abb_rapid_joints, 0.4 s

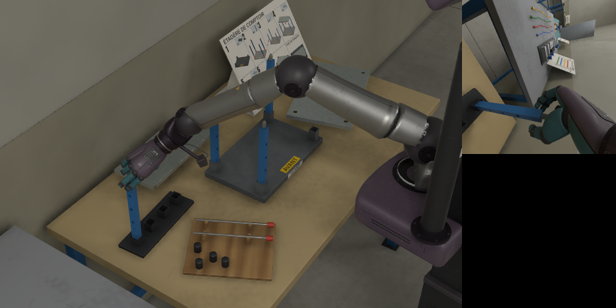R joints -33 66 -11 62 -93 -33 26, 686 412 254, 62 14 -77, -22 98 0, 34, tips 15 23 125, 23 72 125, 5 72 126, -9 40 66, -21 39 60. Torso joints 833. Base. Camera -531 1310 1564, 53 -56 -63, -73 -69 0
MoveAbsJ [-32.8,65.7,-11.1,61.6,-93.5,-33.1,26.4], vmax, fine, tool0;
g_MoveTo 33.7;
Set_thumb [15.3,23.3,124.7];
Set_index [22.9,72.2,125.4];
Set_middle [5.2,71.9,125.6];
Set_ring [-9.5,40.2,66.5];
Set_little [-21.3,39.4,60.0];
Set_torso [832.8];
Set_base [0.0,0.0,0.0];

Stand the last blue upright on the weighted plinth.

MoveAbsJ [-32.8,65.6,-11.0,61.6,-93.4,-33.1,26.2], vmax, fine, tool0;
g_MoveTo 0.4;
Set_thumb [19.9,55.8,114.2];
Set_index [21.6,57.2,121.1];
Set_middle [4.0,56.9,119.5];
Set_ring [-9.5,40.2,66.6];
Set_little [-21.1,39.4,60.1];
Set_base [-0.1,-0.1,0.0];
